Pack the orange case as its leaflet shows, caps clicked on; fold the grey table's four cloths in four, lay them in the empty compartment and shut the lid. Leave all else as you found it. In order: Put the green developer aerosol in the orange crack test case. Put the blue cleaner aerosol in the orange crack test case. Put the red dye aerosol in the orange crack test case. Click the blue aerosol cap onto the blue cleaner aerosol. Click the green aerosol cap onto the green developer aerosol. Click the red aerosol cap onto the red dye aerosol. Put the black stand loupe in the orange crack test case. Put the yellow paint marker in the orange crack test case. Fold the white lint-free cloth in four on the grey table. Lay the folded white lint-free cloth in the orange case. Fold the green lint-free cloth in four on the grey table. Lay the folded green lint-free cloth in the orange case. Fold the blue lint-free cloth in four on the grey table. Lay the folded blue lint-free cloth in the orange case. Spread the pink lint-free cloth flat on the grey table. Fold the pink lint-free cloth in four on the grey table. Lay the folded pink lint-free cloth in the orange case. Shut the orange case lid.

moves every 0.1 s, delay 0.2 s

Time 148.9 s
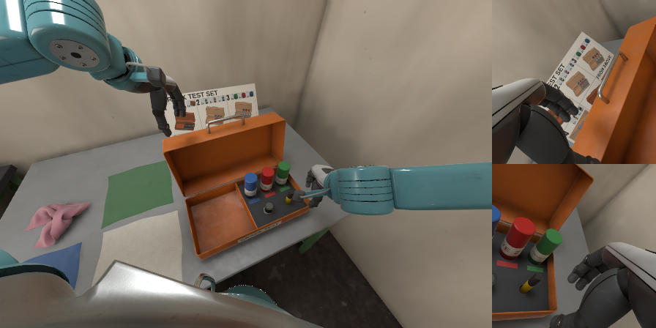C548 R546599309500600501520499598049t515515624i521579626m504579626e611533269 L454557336500600500490500401066t515494624i521413626m504413625e382520289 E514549

R506494490
hold
hold
hold
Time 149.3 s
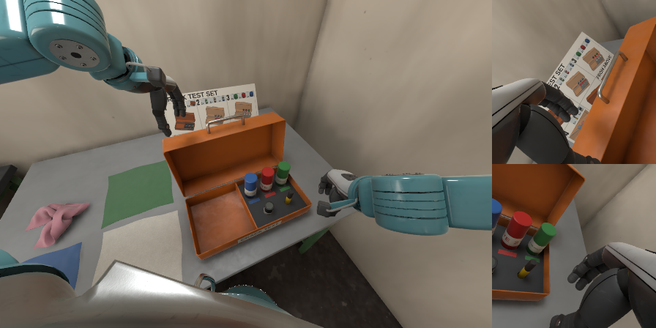C548 R551594302500600500518500598049t515514624i521579626m504579626e617530262 L454557336500600500490500401066t515494624i521413626m504413625e382520289 E514549

hold
B499501503
B497505512
B494511524
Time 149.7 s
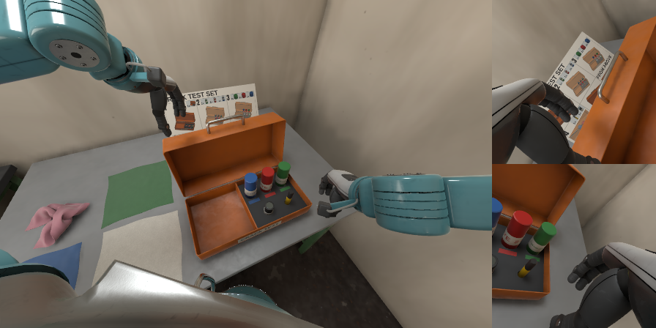C548 R551594301500600500518500598049t515514624i521579626m504579626e617530262 L454557336500600500490500401066t515494624i521413626m504413625e382520289 E514549

B490517537
B487522548
B484525557
B482528564
